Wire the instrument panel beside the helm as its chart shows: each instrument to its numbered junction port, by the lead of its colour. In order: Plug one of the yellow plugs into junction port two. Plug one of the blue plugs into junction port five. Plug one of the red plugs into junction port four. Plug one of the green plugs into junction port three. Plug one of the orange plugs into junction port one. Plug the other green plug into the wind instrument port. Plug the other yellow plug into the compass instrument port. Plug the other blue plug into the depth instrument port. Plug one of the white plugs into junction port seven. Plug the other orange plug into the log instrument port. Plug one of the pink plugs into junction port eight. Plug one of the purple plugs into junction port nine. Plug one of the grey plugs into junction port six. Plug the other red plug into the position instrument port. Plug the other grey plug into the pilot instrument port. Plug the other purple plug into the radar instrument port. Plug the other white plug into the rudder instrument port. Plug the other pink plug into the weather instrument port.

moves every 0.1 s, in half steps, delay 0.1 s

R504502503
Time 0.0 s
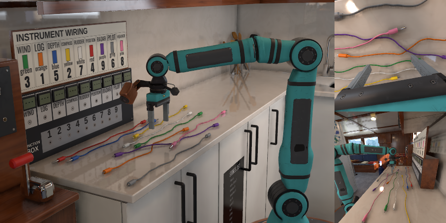C515 R487623654500600499455499411110

E491506
E467522
E433545
E399568
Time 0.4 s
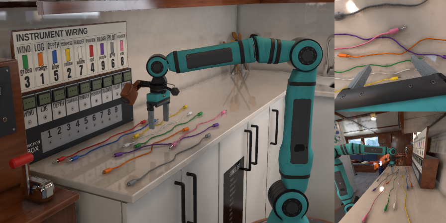C515 R487623654500600499455500411110

E374585
E364592
E372587
E395571
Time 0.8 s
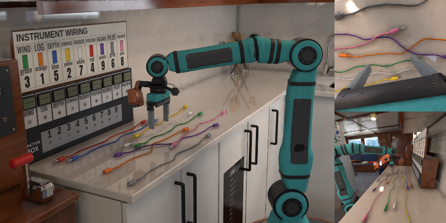C515 R487623654500600500455500411110

E431546
hold
hold
hold
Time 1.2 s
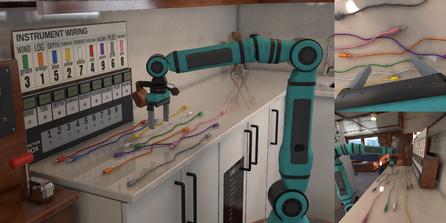C515 R487623654500600500455500411110

hold
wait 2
R503484496501500502460
R504468496502500504460
R504446496505500511460
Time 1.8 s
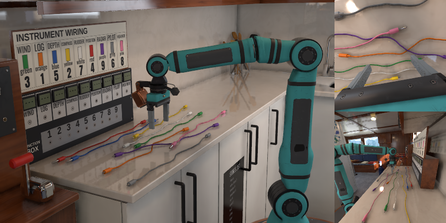C515 R487623654500600500455500411100

R506434495509500518460
R505424493513500527463
R505420493517500534500
R505418493520498539500
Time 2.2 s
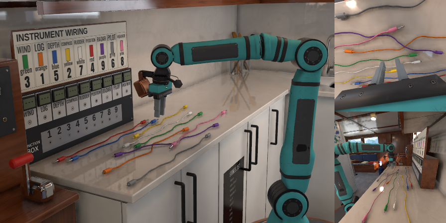C515 R487612654491599504455499411023

R505418493521498541500
R505418493521498543500
R505418493521500543500
R507418492521500543500
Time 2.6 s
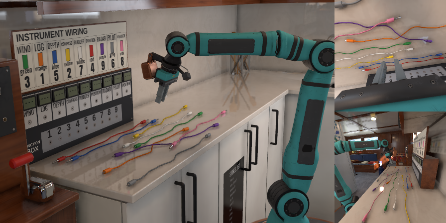C515 R488597653467593516456500410023

R506418490521500543500
R506418490521498543500
R506420490521498543500
R506422490520498541500
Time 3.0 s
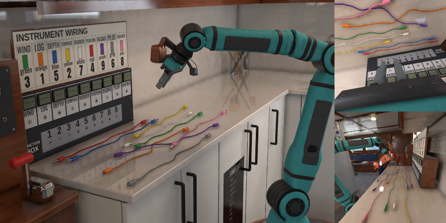C515 R488583653445579527456500410023

R507422488518500538500
R507424488516500532500
R506426486513500527500
R506440488
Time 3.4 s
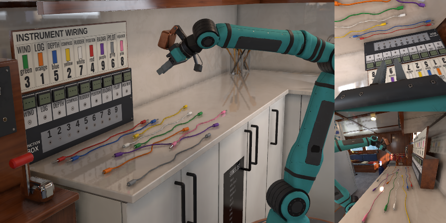C515 R489569652428560534457499410023

R506454488506500508500
R505474491
hold
hold
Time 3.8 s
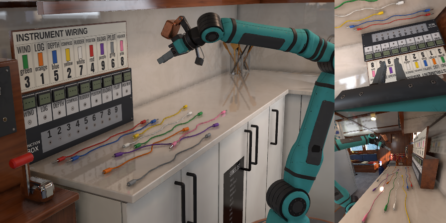C515 R490559652424553537456500410023

hold
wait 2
R503502488
R504504485
R506504484500498500500
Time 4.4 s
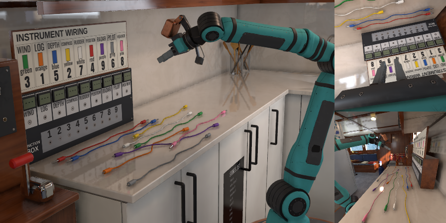C515 R490559652424553537457500410023

hold
R506502488
hold
hold
R498514496
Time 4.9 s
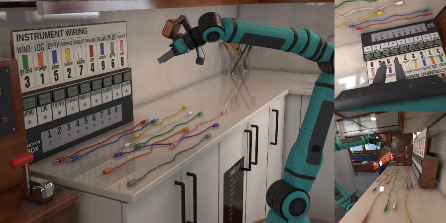C515 R490559651423553536457499410023

R493530503500496500500
R487548510500488500500
R485560516501480497500
R483566516500470496500
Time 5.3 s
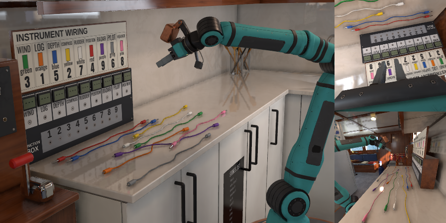C515 R488565653422553533461499408023

R481564516500462496500
R482560515499456496500
R484556517499454496500
R483556518499454496500
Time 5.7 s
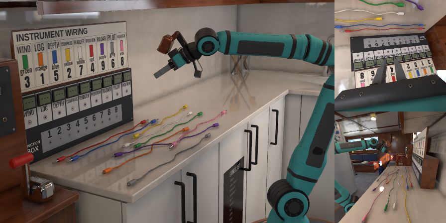C515 R484576657418556514483500401023

R482556517499454496500
R483556515500454496500
R482554516502454496500
R483554515502452496500
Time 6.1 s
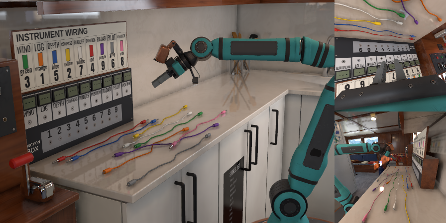C515 R481586661419558491510500401023

R484554516500452498500
R484554517500452498500
R484554518501452498500
R485554518501452496500
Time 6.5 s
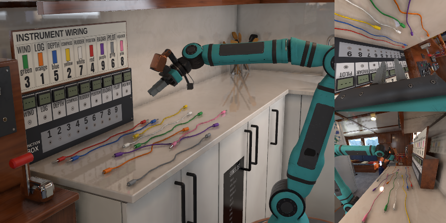C515 R478595665425559470538500407023

R485556519502452495500
R485556519503454495500
R485556519502454497500
R486556519502454497500
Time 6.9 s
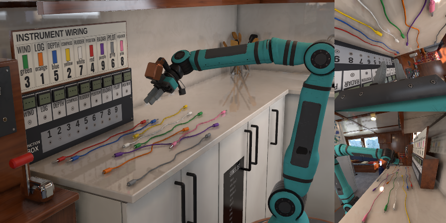C515 R475605668438561451562500422023

R485556521503452497500
R485558521504454496500
R484560525503456497500
R484562525503464498500
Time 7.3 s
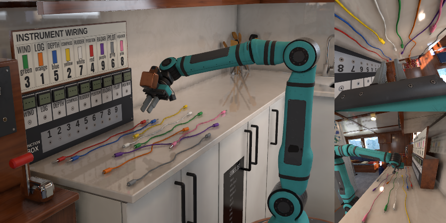C515 R472615672455563437581500442023

R483562525502470499500
R485552522502482499500
R491540516502490499500
R495522509
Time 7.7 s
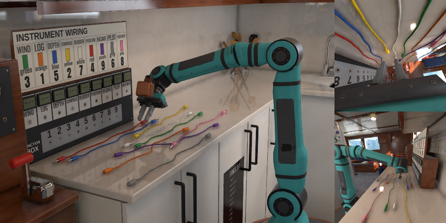C515 R469625677466564431590500456023

R499510503
hold
R502500499500500500500
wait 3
R503498501
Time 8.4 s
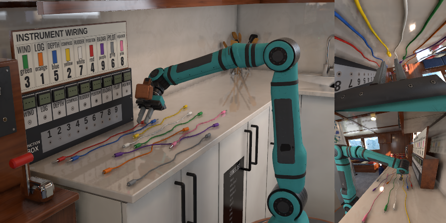C515 R468627678467565431590500457023

R502496504
R501496506
hold
hold
hold
